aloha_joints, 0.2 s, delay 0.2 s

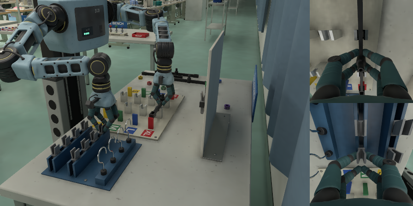R joints 30 63 -35 105 -113 94 19, 443 -351 66, 0 0 -100, -99 -17 0, 8, tips 19 -12 131, 19 13 130, -19 6 128, -19 -6 128. L joints 86 -3 -106 56 -83 74 67, 515 -42 59, -2 -1 -100, 99 15 -2, 2, tips 19 8 130, 19 -10 130, -19 -9 130, -19 9 130. Torso joints 725. Base. Camera 1000 -1007 523, -44 80 -40, 88 48 0
[1.498, -0.045, -1.858, 0.983, -1.451, 1.299, 1.169, 0.02, 0.019, 0.008, 0.130, 0.019, -0.010, 0.130, -0.019, -0.009, 0.130, -0.019, 0.009, 0.130, 0.527, 1.094, -0.618, 1.824, -1.981, 1.636, 0.330, 0.08, 0.019, -0.012, 0.131, 0.019, 0.013, 0.130, -0.019, 0.006, 0.128, -0.019, -0.006, 0.128, 0.725, 0.000, 0.000, 0.000]

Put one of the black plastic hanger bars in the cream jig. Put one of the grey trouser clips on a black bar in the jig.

[1.494, -0.047, -1.859, 0.979, -1.453, 1.295, 1.168, 0.00, 0.019, -0.002, 0.126, 0.019, 0.006, 0.122, -0.019, 0.006, 0.123, -0.019, -0.006, 0.123, 0.528, 1.099, -0.614, 1.832, -1.975, 1.642, 0.334, 0.00, 0.019, -0.002, 0.127, 0.019, -0.003, 0.123, -0.019, -0.002, 0.124, -0.019, 0.002, 0.124, 0.725, 0.000, 0.000, 0.000]
